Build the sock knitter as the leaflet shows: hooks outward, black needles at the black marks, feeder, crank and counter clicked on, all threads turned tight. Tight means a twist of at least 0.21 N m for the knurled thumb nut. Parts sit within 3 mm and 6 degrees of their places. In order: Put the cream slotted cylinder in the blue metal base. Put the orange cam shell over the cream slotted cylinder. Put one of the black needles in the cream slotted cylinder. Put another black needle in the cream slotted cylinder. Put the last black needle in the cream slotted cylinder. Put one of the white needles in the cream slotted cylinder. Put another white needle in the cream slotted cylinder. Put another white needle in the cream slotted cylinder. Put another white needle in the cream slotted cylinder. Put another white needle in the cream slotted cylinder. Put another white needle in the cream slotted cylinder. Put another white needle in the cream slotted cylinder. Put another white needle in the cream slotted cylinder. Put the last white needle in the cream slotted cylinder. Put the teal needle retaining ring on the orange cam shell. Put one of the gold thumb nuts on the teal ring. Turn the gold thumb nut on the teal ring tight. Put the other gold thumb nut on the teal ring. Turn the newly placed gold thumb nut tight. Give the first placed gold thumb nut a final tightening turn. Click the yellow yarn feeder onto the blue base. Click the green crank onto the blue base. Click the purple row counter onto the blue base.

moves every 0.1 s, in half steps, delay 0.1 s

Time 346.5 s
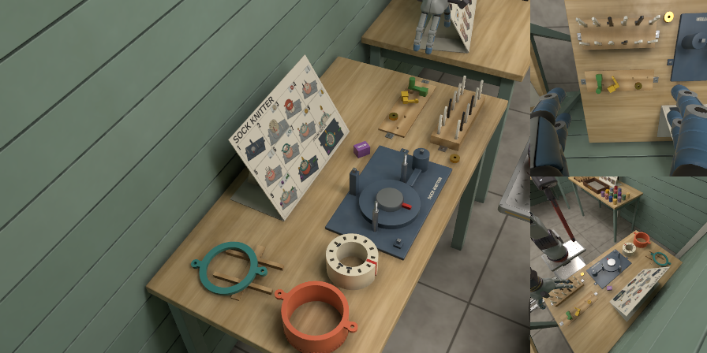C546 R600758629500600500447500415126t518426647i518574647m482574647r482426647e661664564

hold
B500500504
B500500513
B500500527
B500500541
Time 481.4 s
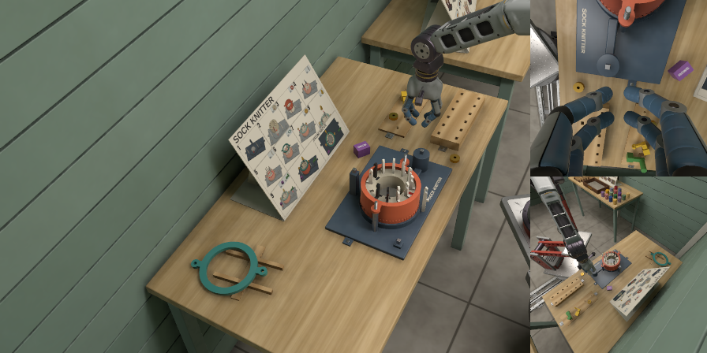C546 R587790577498600500407498537013t518486646i518514647m482514647r482486646e644677520

R583512613502512499500
R583514613500512497500
R583516613500512497500
R582518611502512499500
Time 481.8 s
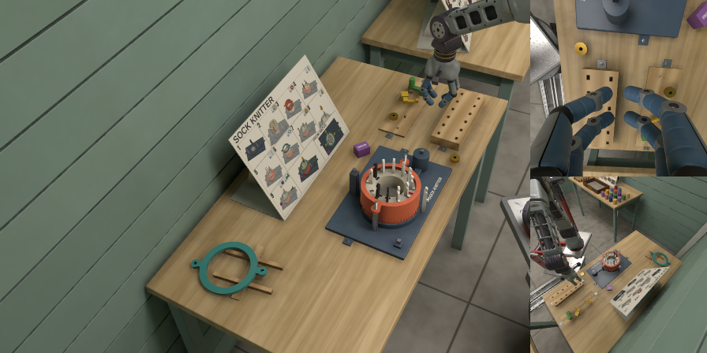C546 R603792600499600500410499544013t518486646i518514647m482514647r482486646e645680531

R582518611502510499500
R581522609502508499500
R578526602502506499500
R559532578502504499500
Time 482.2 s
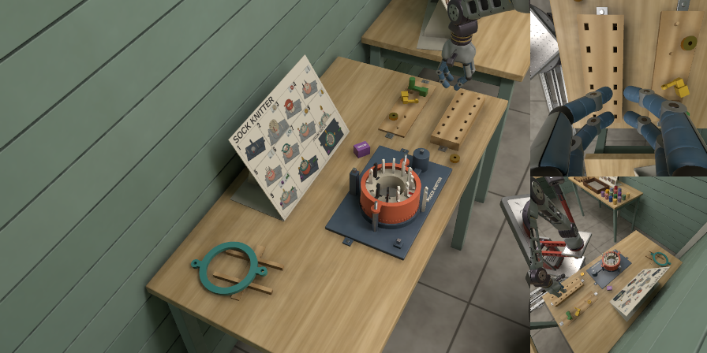C546 R622797625499600500414499551013t518486646i518514647m482514647r482486646e649687550

R538538549
R515542523
R504538509
R501524502
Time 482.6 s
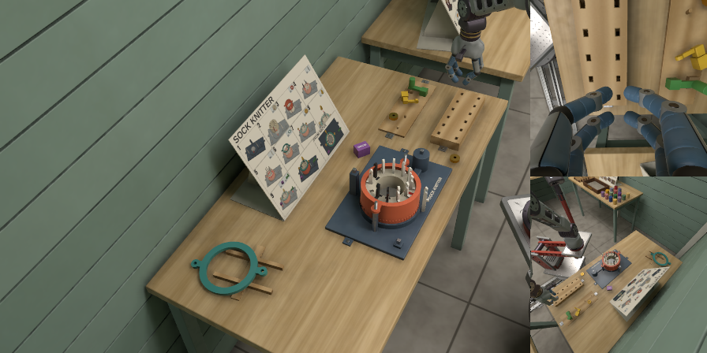C546 R629804634499600500414499552013t518486646i518514647m482514647r482486646e649692557

R500510500
hold
hold
R490496477500502500500
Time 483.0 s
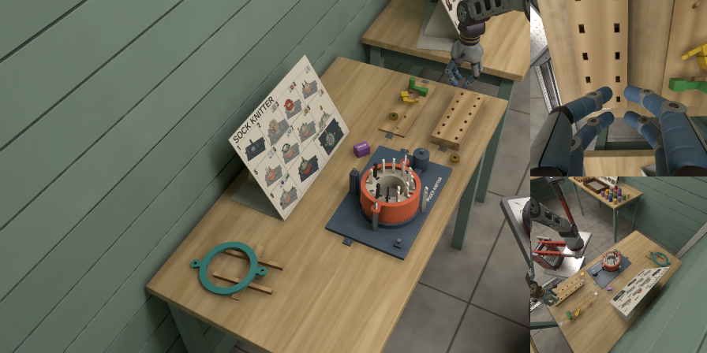C546 R629807634499600500414499552013t518486646i518514647m482514647r482486646e649692558

R480492450500504500500
R467486417500512500500
R458484396500522500500
R453482380500536500500
